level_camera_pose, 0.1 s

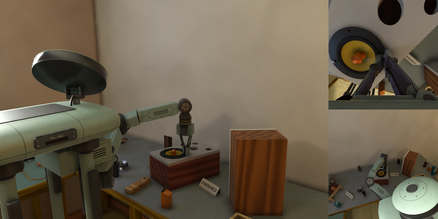R 99 528 1399, 0 100 0, 93 0 -36, 6. Base. Camera 701, -1 21 98, 100 3 0
R525632600500600500593500464006 B500500500

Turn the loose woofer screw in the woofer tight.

R524632600500600500565500424000
